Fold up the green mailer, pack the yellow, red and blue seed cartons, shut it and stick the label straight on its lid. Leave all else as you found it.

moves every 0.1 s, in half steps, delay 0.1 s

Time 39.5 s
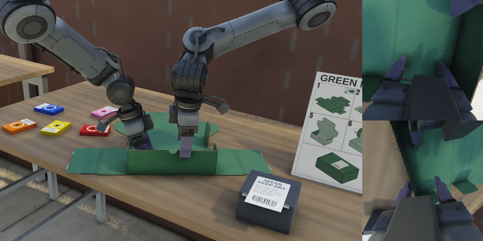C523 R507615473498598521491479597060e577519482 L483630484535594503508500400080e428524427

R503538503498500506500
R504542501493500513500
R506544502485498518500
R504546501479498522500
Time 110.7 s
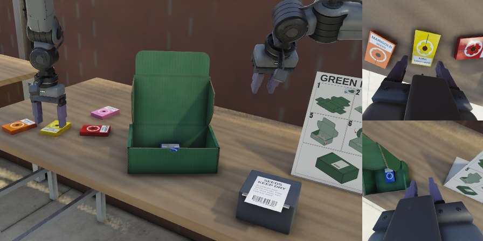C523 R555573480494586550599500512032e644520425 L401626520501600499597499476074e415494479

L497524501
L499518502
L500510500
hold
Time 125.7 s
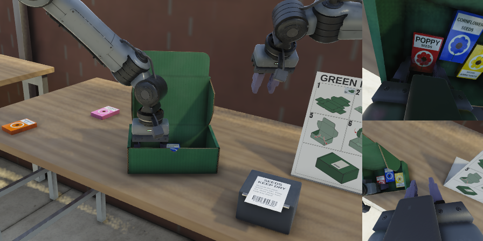C523 R555573480494586550599500512032e644520425 L484631474500600501599500511057e422512462

hold
L500500500
hold
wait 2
L501456498
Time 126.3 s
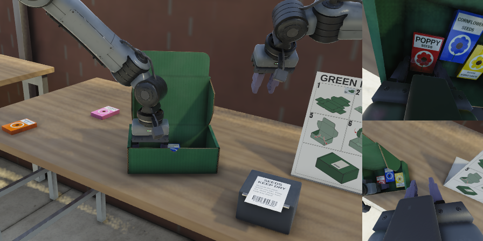C523 R555573480494586550599500512032e644520425 L484631474500600501599500511064e422513462

L500414494
L496400492
L498400489
L500400483e471452522
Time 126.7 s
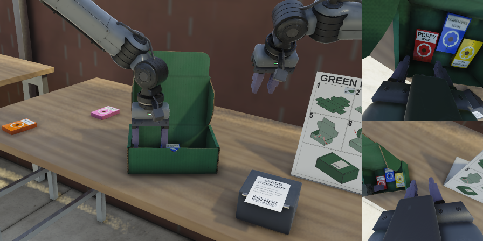C523 R555573480494586550599500512032e644520425 L484616473500600501599500511064e416505463

L497406484
L497442490
L498482495497500501500
L501500496
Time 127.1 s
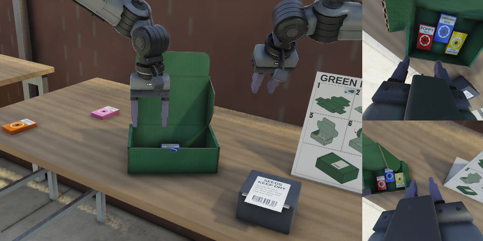C523 R555573480494586550599500512032e644521425 L483598471500600501599499511064e411496467

hold
hold
B500500501
B496501507
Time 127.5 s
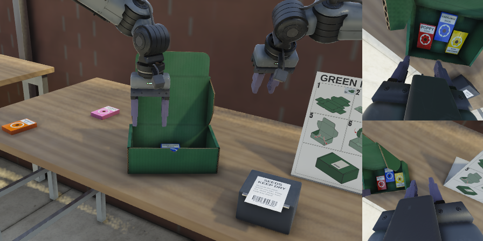C523 R555573480494586550599500512032e644521425 L484598470500600500599500511064e411497467

B490502519
B483503533
L497500497 B477504546
B471504556
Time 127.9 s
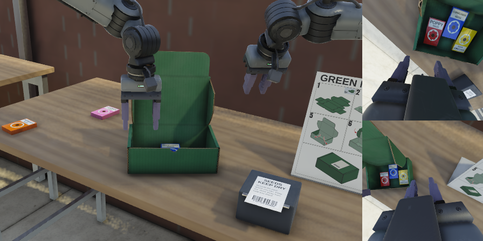C523 R547573477490586550598500520032e641521427 L477598462500600500598500518064e407497456

B467504564
B464505570
B463505573
B463505573
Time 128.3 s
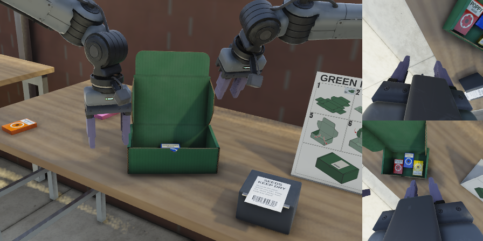C523 R527573464480586547592500539032e630521434 L461598436500600500593500537064e394497418

B464505571
B467505565
B471504557
B476503547
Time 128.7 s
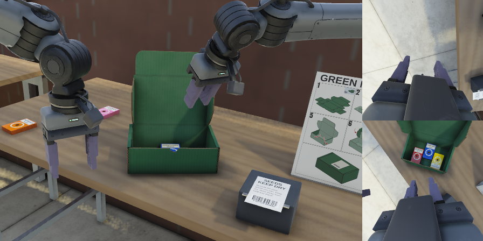C523 R508573446470586541581500559032e613521441 L450598403500600500582500557064e389497365

B482503536
B489502522
B496501509
hold
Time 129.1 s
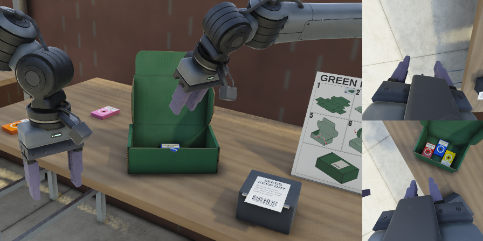C523 R503573439467586539576500565032e608521442 L449598391500600500577500563064e390497350

hold
hold
hold
hold
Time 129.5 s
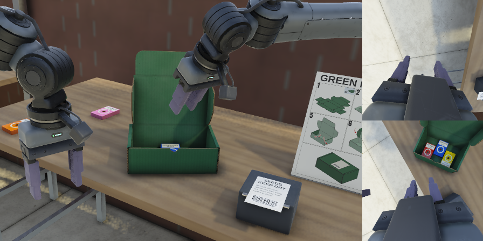C523 R503573439467586539576500565032e608521442 L449598392500600500577500563064e391497350

hold
R500510500e500510500 L500510500e500510500
R500526500e500528500 L500526500e500526500
R500538500e500540500 L500540500e500540500
R500540500e501544498 L500540500e500542500
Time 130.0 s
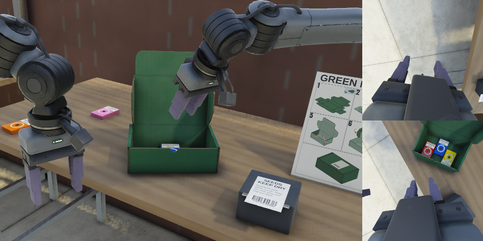C523 R503578439467586539576500565032e608523442 L449602392500600500577500563064e391500349

R500532500e501536498 L500532500e500534500
R500516500e501520498 L500516500e500516500
hold
hold
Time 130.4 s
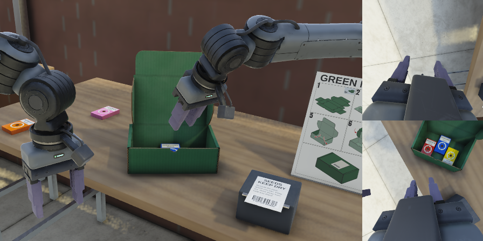C523 R503583439467586539576500565032e608531441 L449607392500600500577500563064e391507349

R500502500
hold
R501500503500500500468 L501500503500502500492
R522502523 L515490531504518501500
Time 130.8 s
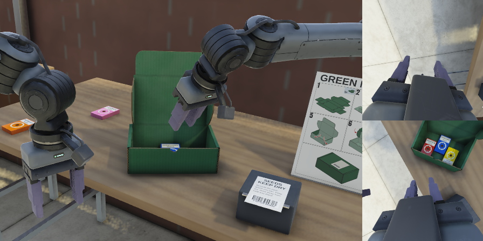C523 R503583439467586539576500565032e608530442 L449607392500600500577500563064e391507349

R551504548 L533478569508538501500
R571506563499500502500 L545470594512550502500
R574506568496502505500 L545470596511552504500
R571506569490506516500 L541470593511552506500e538558584
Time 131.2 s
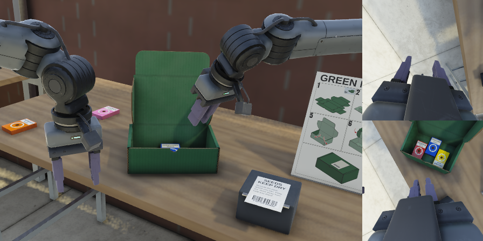C523 R515584450466586538576501565010e619527439 L456602407500600507592498538056e395515356

R574506568482508526500 L541470593510552508500e528538607
R577504571479510531500 L543470596512550508500e522516624
R574506573476510532500 L541470593511550510500e520500630
R565506574476508532500 L540470590509550512500e523488627
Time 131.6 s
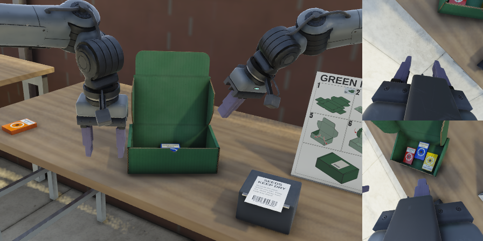C523 R533586467451582528578528556000e642511434 L466595430498599517600503495056e402523385

R558506582474508531500 L541468595509550512500e525476621
R540506590472508531500 L541468595511550512500e527466616
R517508595470508530500 L540466592510550514500e529456612
R498508595469506527500 L538458590510550514500e530442608
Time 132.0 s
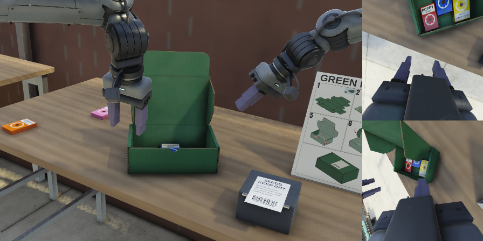C523 R542587484436575517573552545000e646505435 L474589448497597524592512462056e406519404

R491510597470506525500 L539450588510550514500e531426604
R480510593470506525500 L537442583509548516500e533416599
R472512586468504525500 L534436578510548519500e536404591
R459514575467504522500 L534430573510548519500e535392582
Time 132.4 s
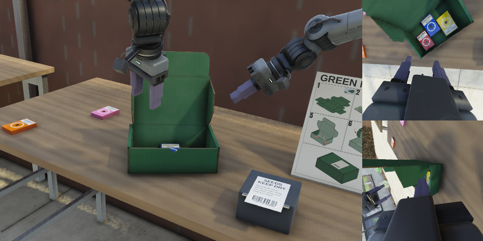C523 R539589505422563503562574526000e634510445 L483578467496594533569526432056e413503427

R448516562466504520500 L532426571510548519500e541386570
R437516539473502516500e387502562 L532426571510548520500e545382560
R432514518484502509500 L532428573509548522500e551380548
R437518499492502504500 L539436575507544522500e555408536
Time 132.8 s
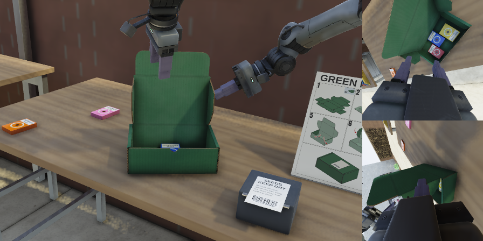C523 R526592516414551492550586508000e609513460 L490562483495591542535541416056e423479443

R441522488 L544448579506538519500e555446526
R455528482 L552470582504524512500e560476523
R471532481 L557486584
R488526487 L541496557
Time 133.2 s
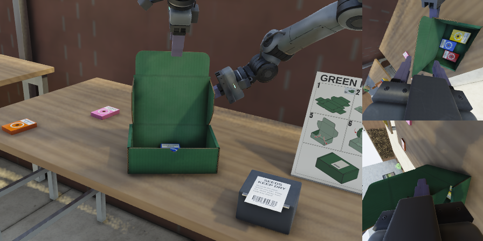C523 R515597513414550491549587505000e598516461 L500553501495589546509546412056e435465450

R498510495500500500500
L499500502
hold
hold
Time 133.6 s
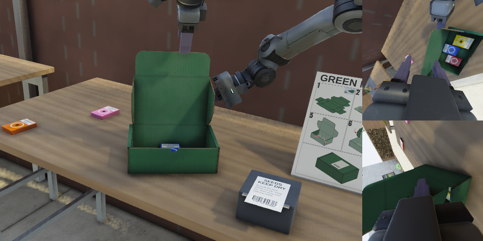C523 R514599512414550491549587505000e596517460 L503552506495588546509547412056e442465452

hold
R499500502
R499498504
hold
hold
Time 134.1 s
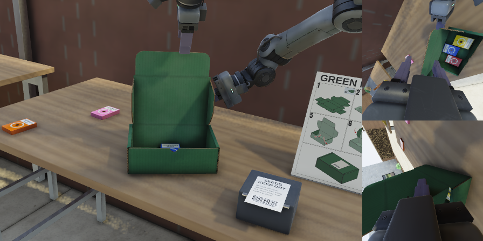C523 R514599513414550491549587505000e596517460 L503552506495588546510547412056e441465452

hold
R503500499 L503530503
R505500498 L504556506
L504562501
R503500499 L502548501502500501460
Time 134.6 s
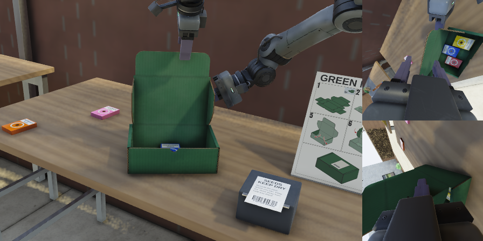C523 R514599512414550491550587505000e596517460 L504559506495589546510546412056e443469452

L499526497502500501460
L501508492500500500460
L501500485
L502500482500500500460
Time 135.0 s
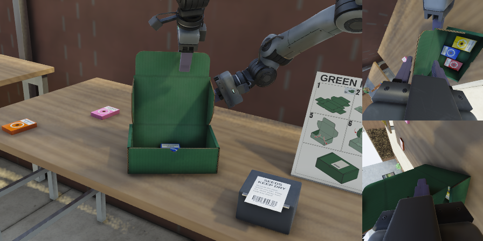C523 R514599512414550491549587505000e597517460 L504565505495588547510547412038e443473452

L503500480500500500470
L502506477502500501500e500498500
L501510479525500502500e500504500
L503516480547500506500
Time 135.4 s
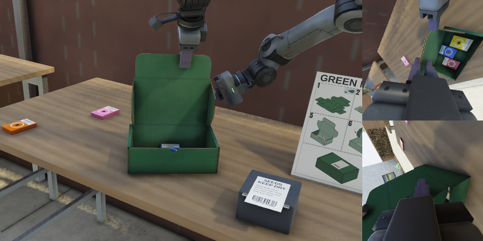C523 R514599512414550491549587505000e597517460 L504565501495588548510548413016e443473452

L504524478557500507500
L502518488561500507500
L501520490561500507500
L501522490561500507500
